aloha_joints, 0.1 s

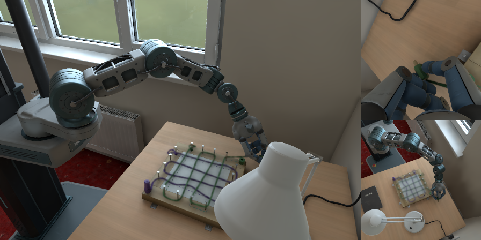R joints 11 -48 69 61 39 24 -141, 788 159 51, 58 -28 -77, -69 34 -64, 0, tips 0 21 128, 16 0 157, 0 -19 96, -15 0 156. Torso joints 502. Base. Camera 670 -543 665, -21 79 -57, 97 25 0
[0.185, -0.845, 1.196, 1.063, 0.682, 0.424, -2.462, 0.00, 0.000, 0.021, 0.128, 0.016, 0.000, 0.157, 0.000, -0.019, 0.096, -0.015, 0.000, 0.156, 0.502, 0.000, 0.000, 0.000]

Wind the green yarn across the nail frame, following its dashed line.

[0.203, -0.902, 1.150, 1.054, 0.744, 0.534, -2.317, 0.00, 0.000, 0.029, 0.121, 0.003, 0.001, 0.150, 0.000, -0.024, 0.096, -0.002, 0.000, 0.149, 0.503, 0.000, 0.000, 0.000]
